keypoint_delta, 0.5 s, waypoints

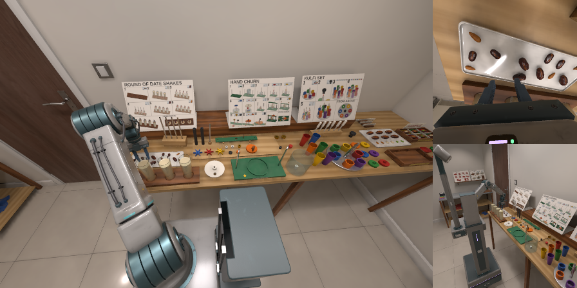R -419 683 530, 13 95 -28, 91 0 40, 41. Base. Head -95 47. Camera 736, 0 73 69, 100 0 0

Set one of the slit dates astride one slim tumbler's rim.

R524500503510496490506496498 B500500500 E501500
